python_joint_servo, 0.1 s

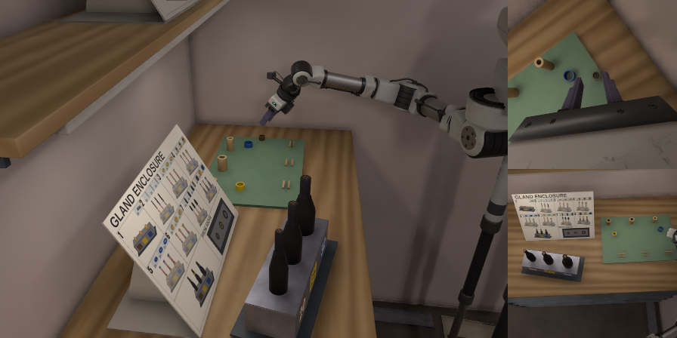R joints 67 85 -76 86 -115 74 34, 879 -281 95, 55 -15 -82, -28 -96 0, 35. Torso joints 625. Base. Camera 563 1127 708, 22 -84 -49, -97 -24 -1
arm.servo_j([1.173, 1.483, -1.335, 1.497, -2.005, 1.290, 0.591])
arm.gripper.move(0.035)
torso.move(0.625)
base.move(0.000, 0.000, 0.000)

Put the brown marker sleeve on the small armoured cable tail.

arm.servo_j([1.144, 1.444, -1.370, 1.436, -2.050, 1.228, 0.582])
